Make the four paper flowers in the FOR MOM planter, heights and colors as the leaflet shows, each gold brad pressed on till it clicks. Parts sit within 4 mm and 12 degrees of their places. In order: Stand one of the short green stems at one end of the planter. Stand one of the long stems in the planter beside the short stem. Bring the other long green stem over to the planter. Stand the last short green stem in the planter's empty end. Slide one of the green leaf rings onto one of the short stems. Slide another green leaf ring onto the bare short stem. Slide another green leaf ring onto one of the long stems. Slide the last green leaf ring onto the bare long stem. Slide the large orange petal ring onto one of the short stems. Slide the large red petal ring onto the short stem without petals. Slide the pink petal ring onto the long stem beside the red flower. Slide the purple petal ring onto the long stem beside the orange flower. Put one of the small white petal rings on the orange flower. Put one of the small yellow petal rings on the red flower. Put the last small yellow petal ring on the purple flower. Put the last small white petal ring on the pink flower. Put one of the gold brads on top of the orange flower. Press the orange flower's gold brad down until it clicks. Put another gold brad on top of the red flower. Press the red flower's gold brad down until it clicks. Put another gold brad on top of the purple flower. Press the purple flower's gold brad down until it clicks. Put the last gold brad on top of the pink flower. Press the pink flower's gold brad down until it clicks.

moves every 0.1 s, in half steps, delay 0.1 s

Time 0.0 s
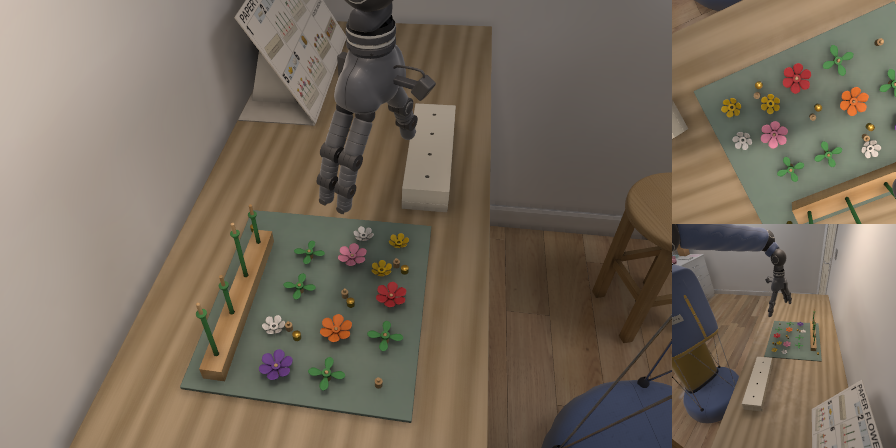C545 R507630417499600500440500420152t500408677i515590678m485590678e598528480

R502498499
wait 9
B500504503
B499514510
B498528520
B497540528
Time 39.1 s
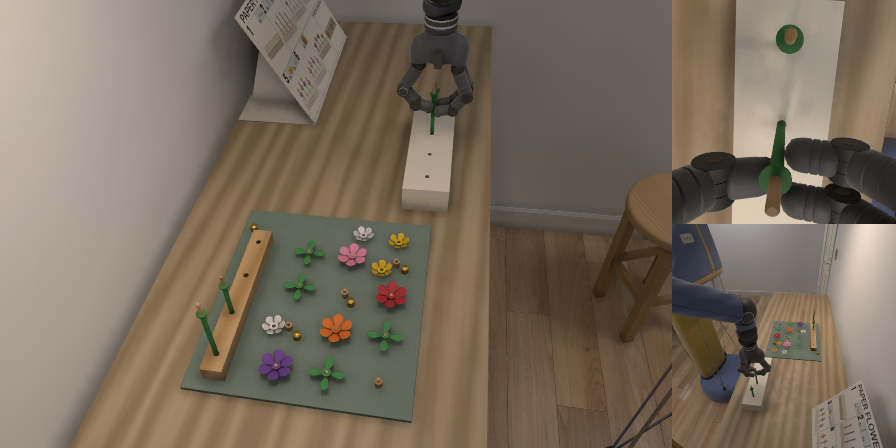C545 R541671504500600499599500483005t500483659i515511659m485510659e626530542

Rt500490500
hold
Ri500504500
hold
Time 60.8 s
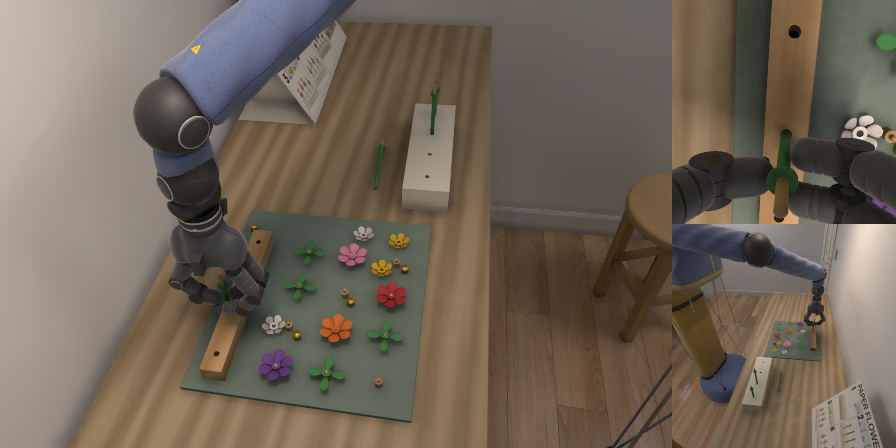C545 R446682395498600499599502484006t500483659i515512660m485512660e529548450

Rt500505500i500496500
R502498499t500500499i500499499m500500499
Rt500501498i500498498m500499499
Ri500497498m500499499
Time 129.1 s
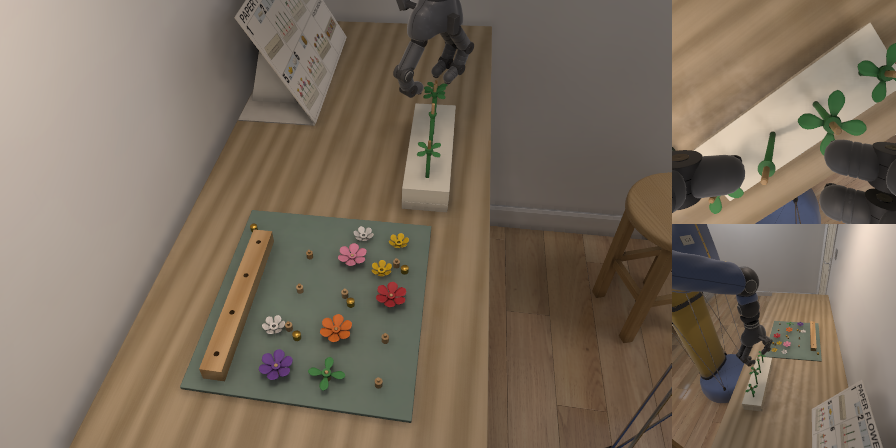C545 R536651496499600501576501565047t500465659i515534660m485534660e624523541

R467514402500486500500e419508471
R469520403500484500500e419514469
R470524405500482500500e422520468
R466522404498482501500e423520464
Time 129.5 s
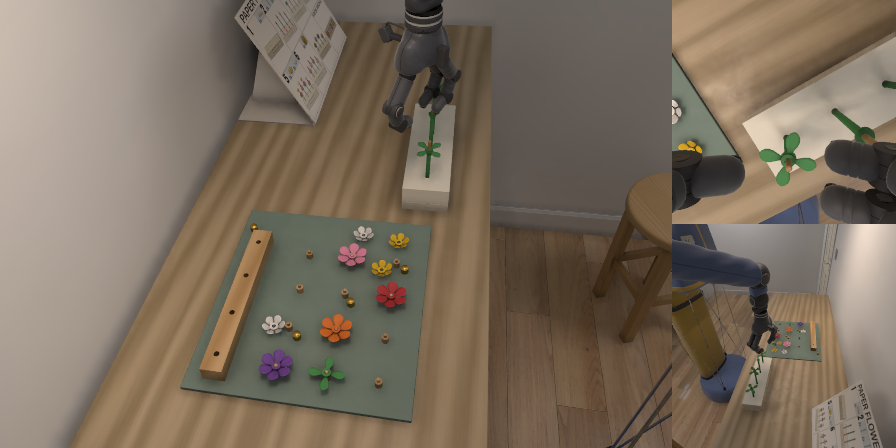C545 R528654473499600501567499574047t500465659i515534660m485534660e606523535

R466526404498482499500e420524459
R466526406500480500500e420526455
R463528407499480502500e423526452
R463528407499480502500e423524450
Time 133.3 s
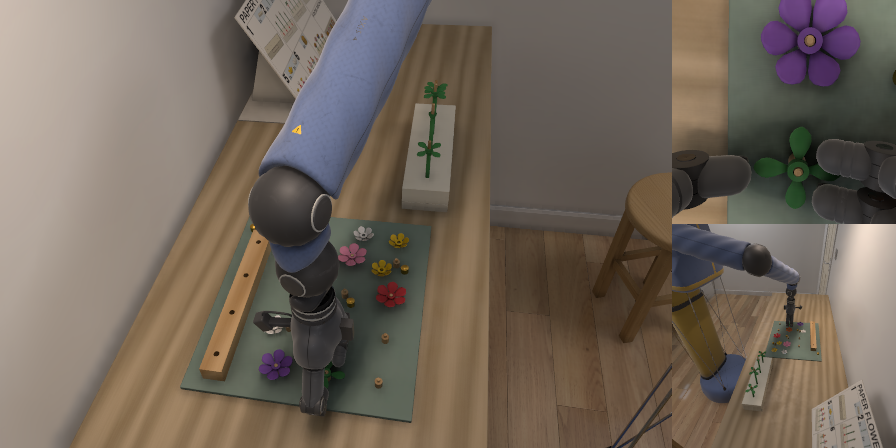C545 R485696368501600500518500598037t500469659i515528660m485528660e531557450

Rt500504500i500495500m500495500
Rt500503500i500495500m500495500
Rt500503500i500495500m500495500
Rt500499499i500501500m500500499
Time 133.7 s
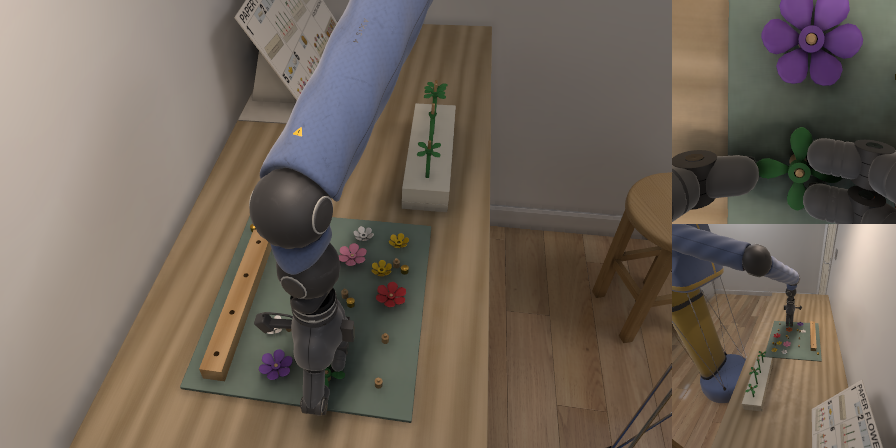C545 R485696368500600500518500598027t500473659i515523660m485523660e531558450

R501500498t500500498i500500499m500500499
hold
Rt500502500i500497500m500498500
R501496498
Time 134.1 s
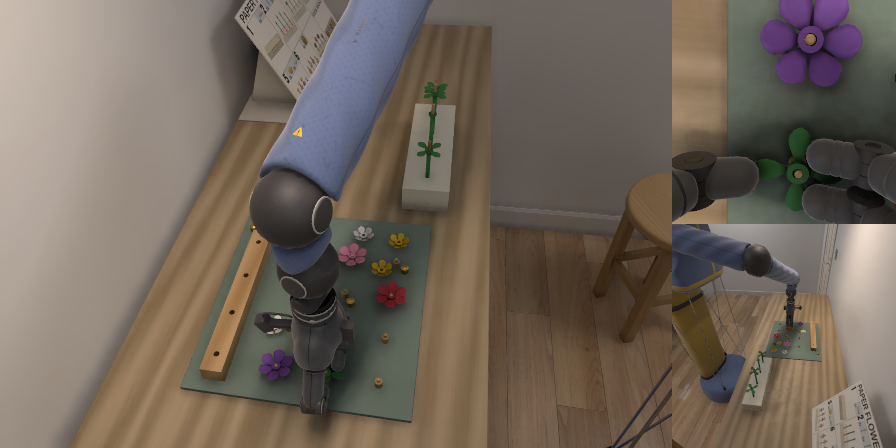C545 R485696368500600500518500598027t500473657i515523659m485522659e531558450

R501490498i500498500
R501484496t500502500i500498500m500498500
R501476498t500502499i500498499m500498500
R502470499
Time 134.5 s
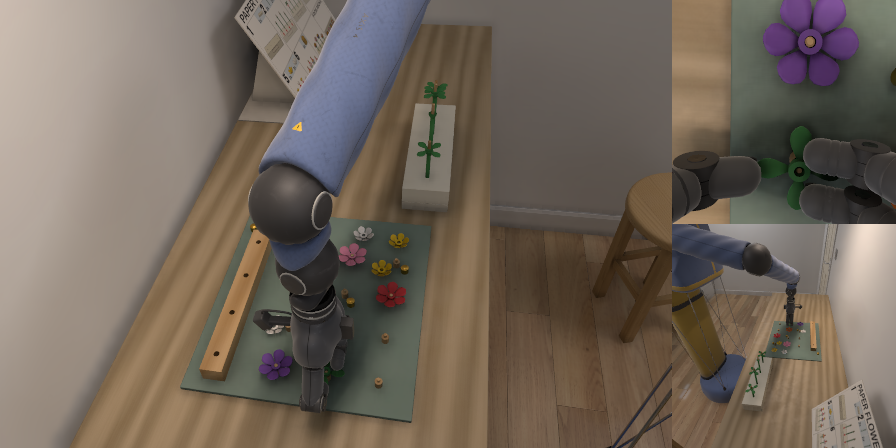C545 R485694367500600500518500598024t500475658i515521660m485521660e531557450

R502480499t500502499
Ri500498500
Rt500502500
hold
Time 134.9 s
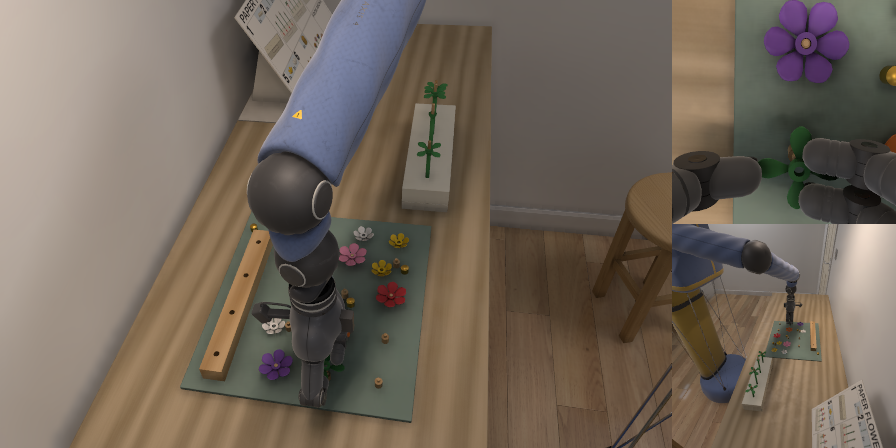C545 R485691368500600500518500598023t500475658i515521660m485521660e531554451

R502496501
R509490517t500503499i500497499m500497499
R518484539
R527476562500506500500
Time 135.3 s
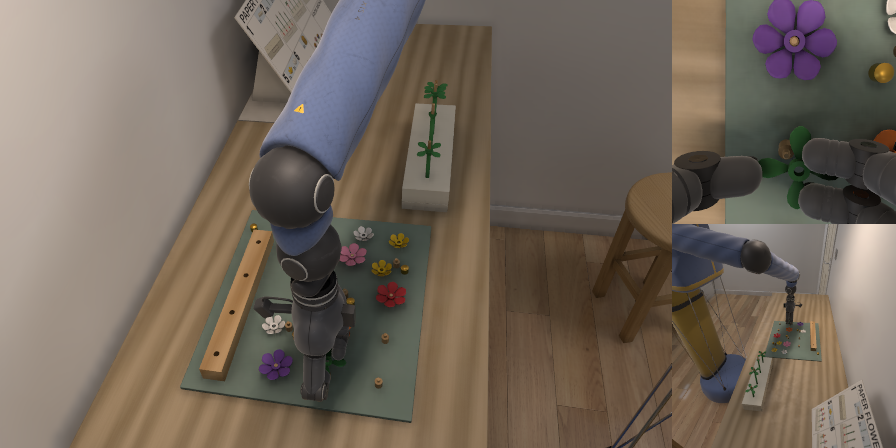C545 R487690371500600500518500598023t500475659i515520660m485520660e531554453

R533472579500510500500
R537470586500514500500
R538468589500516500500
R536468588501518498500
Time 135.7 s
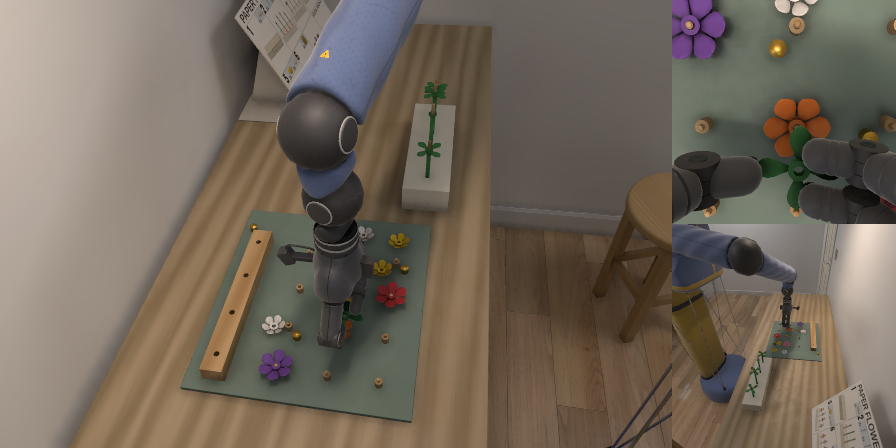C545 R494684389499600500527500596023t500475659i515520660m485520660e538549470

R537470586501520498500
R537470586501520498500e548472575
R538470589502520499500e553472574
R536468588502522499500e559482574
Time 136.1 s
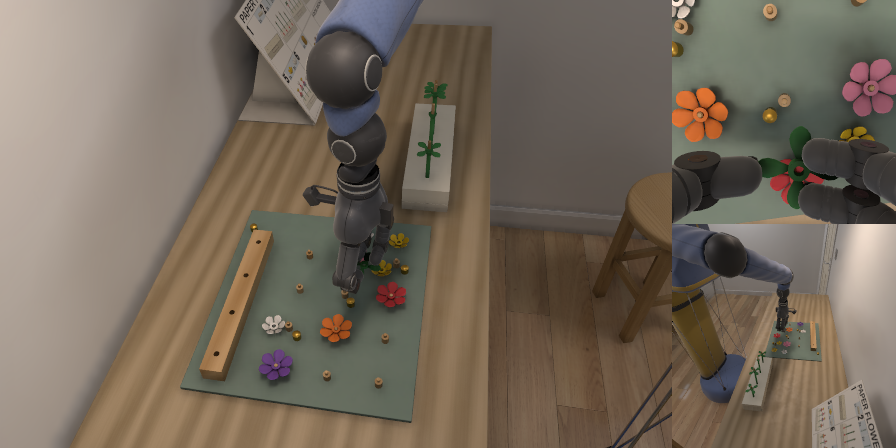C545 R502677409499600500541500591023t500475659i515520660m485520660e549543489

R536468588501524498500e564482573
R536468588501524498500e565478570
R537468586501524498500e566476566
R537468586501524498500
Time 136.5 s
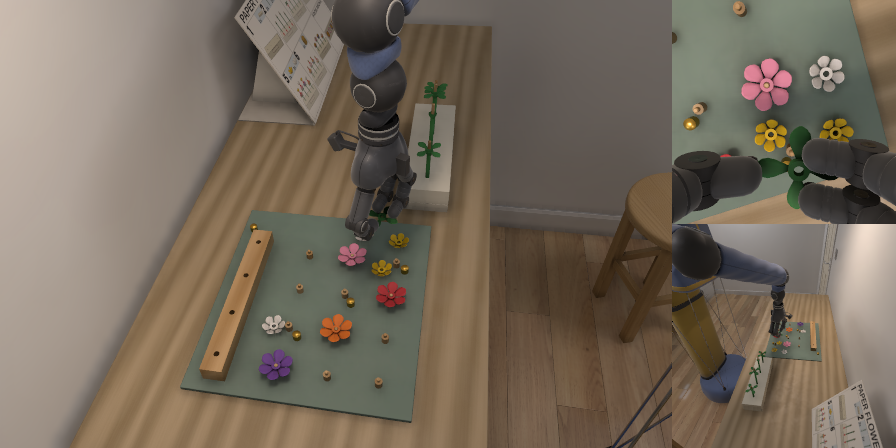C545 R510670430500600500557500582023t500475659i515520660m485520660e563538506

R537470586502522499500
R536468588502522499500
R539468587501522498500
R539466587501520498500
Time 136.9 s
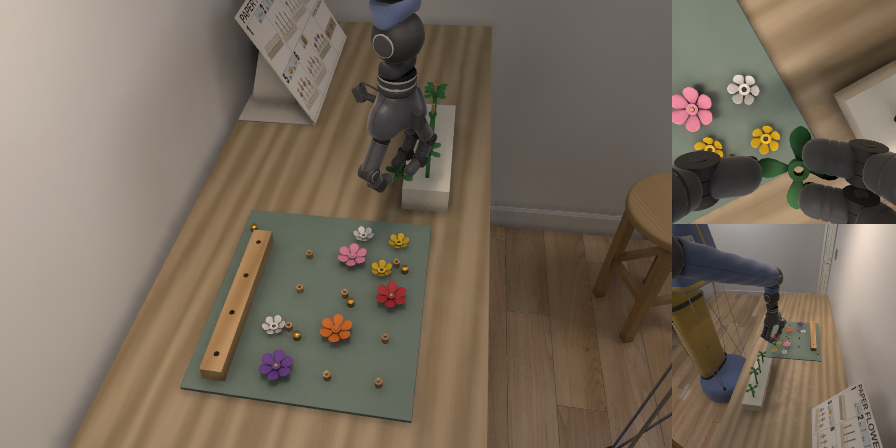C545 R517665447500600501569500572023t500475659i515520660m485520660e580533520

R539466585502518499500e576476546
R544472584502518499500e579478543
R548476583501516498500e587488543
R551478582501512498500e588492539
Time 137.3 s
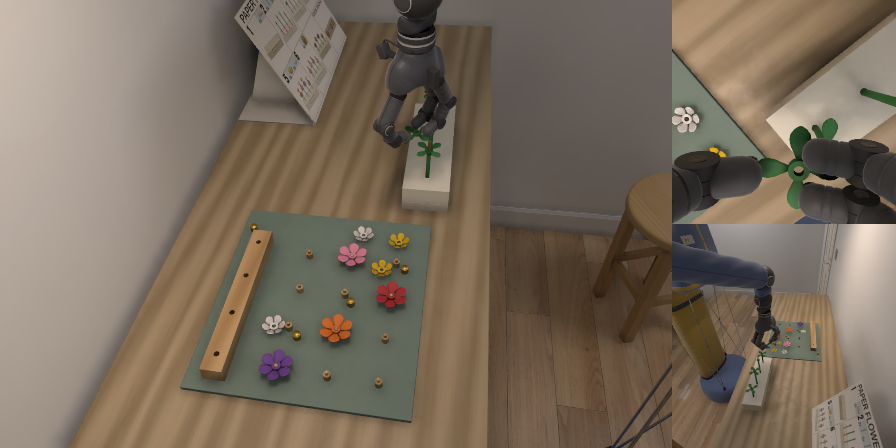C545 R526658467500600501579499561023t500475659i515520660m485520660e598528532

R548480575501510498500e580486532
R539488558
R528488540
R518492524
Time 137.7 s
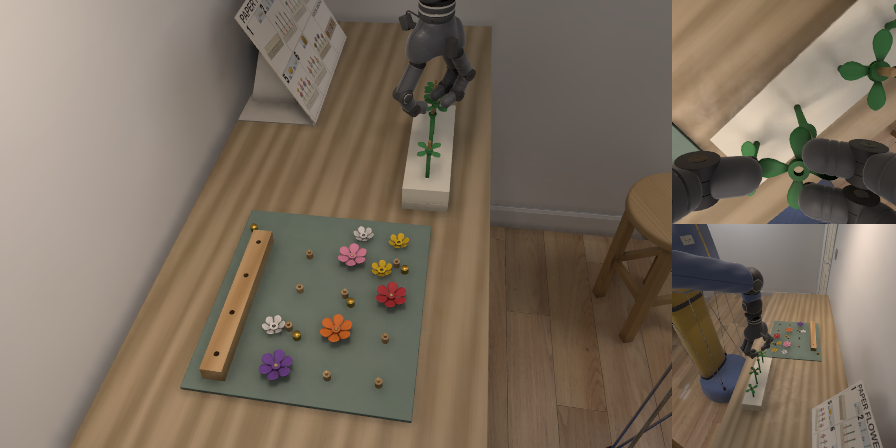C545 R536654484501600500583499555023t500475659i515520660m485520660e616526539

R509496511502500501500
R505498504
hold
hold
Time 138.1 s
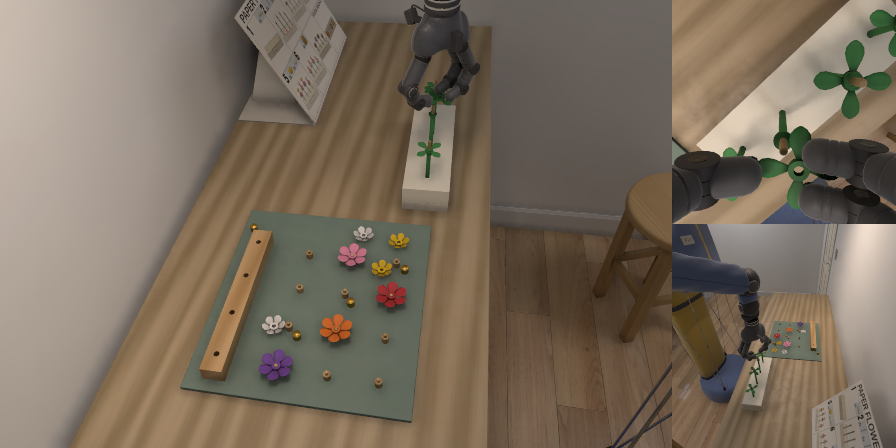C545 R539654488501600501583499555023t500475659i515520660m485520660e621526540

R501496496
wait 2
R499496496
hold
R501496496
hold
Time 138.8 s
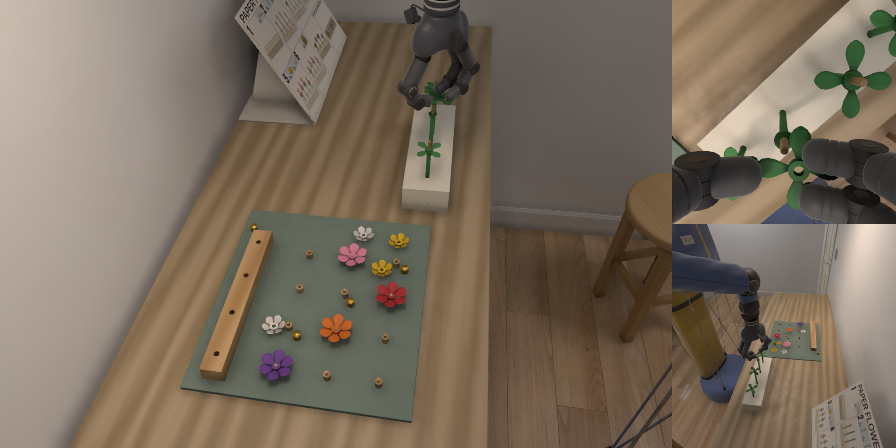C545 R538654488501600501583499555023t500475659i515520660m485520660e620526540

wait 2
R497498497
R492498498499500502500
R490500497
R490500497499500502500
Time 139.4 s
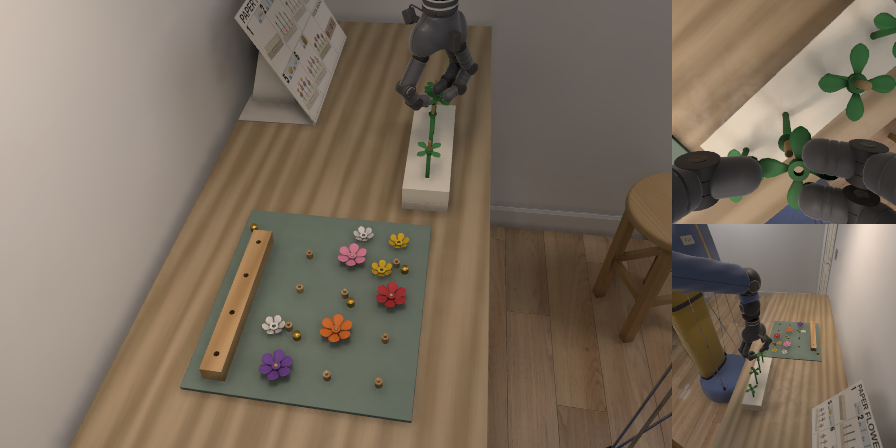C545 R537654488500600501583499555023t500475659i515520660m485520660e620526540

R493502496
R497504497
R499506498501502502500
R501506498
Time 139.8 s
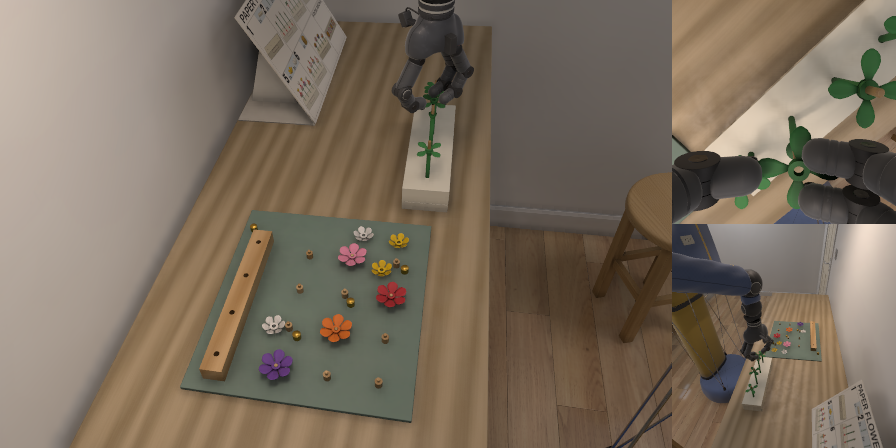C545 R536655488500600500583500555023t500475659i515520660m485520660e619526540

R501506498500500500500
R501506498
R501506496
R501506496
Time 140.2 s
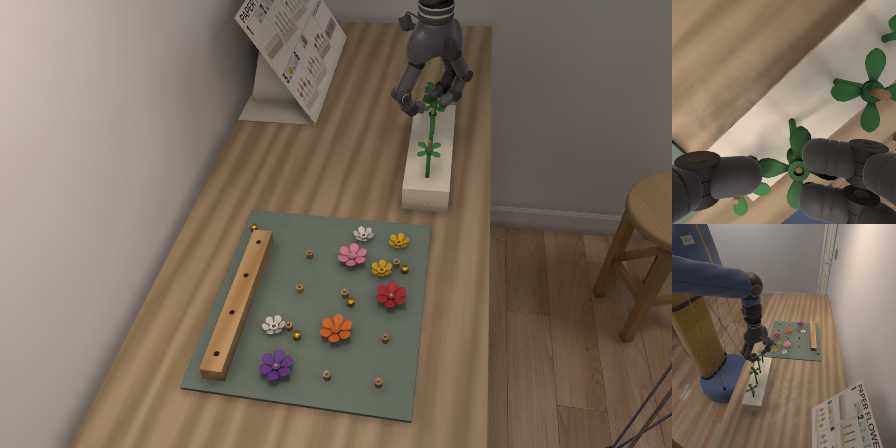C545 R535657488499600500584500555023t500475659i515520660m485520660e619528540

R501508498
R501508498
R501506496
R501506496
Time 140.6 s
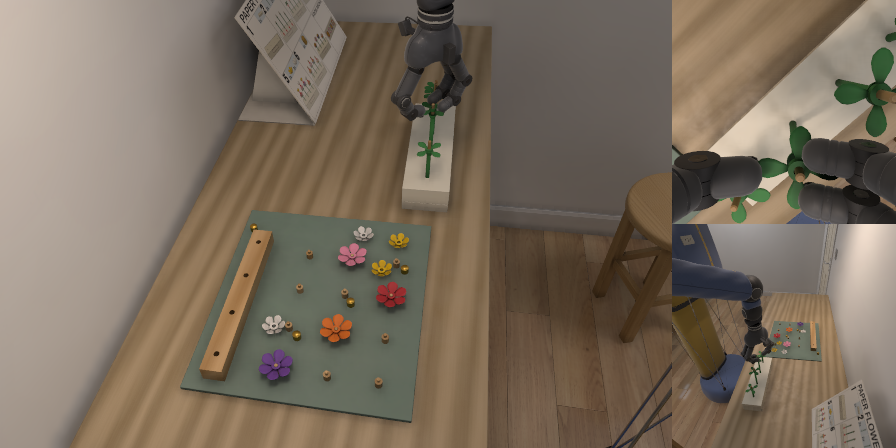C545 R535660488499600500584500555023t500475659i515520660m485520660e618529540

R503508497
R503506497
R501502498
hold
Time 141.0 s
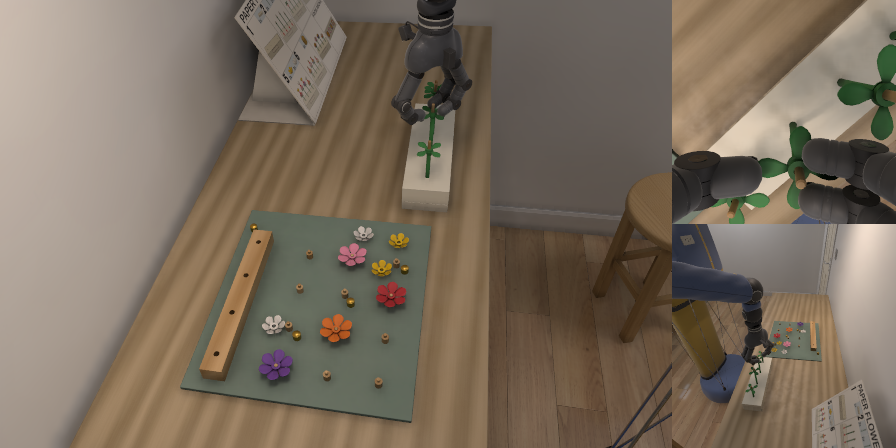C545 R535662488499600500584500555023t500475659i515520660m485520660e618530540

R503496497
hold
hold
hold
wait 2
